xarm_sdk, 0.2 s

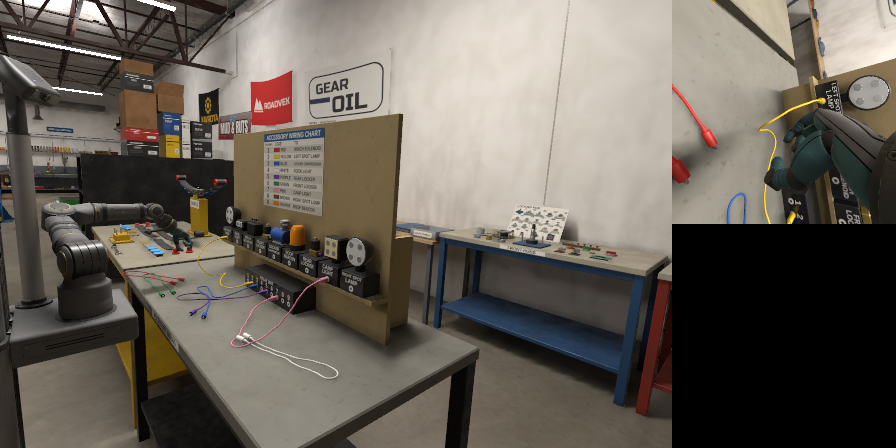R 441 324 1018, 19 -34 -92, 87 49 0, 15, tips 14 20 90, 14 58 91, 5 37 63. Base. Camera -20 -1224 1383, 63 76 -15, 77 -64 4
arm.set_servo_cartesian([441.2, 323.8, 1018.3, 180.0, 22.8, 119.5])
arm.set_gripper_position(155)
arm.move_thumb(14.2, 20.4, 90.5)
arm.move_index(14.3, 58.4, 91.5)
arm.move_middle(4.8, 36.8, 62.7)
base.move(0.0, 0.0, 0.0)

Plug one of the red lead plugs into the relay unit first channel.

arm.set_servo_cartesian([428.9, 343.6, 956.0, 179.8, 23.8, 111.5])
arm.set_gripper_position(159)
arm.move_thumb(14.9, 20.5, 90.3)
arm.move_index(13.6, 58.8, 91.4)
arm.move_middle(4.8, 36.8, 62.6)
base.move(0.0, -0.2, 0.0)
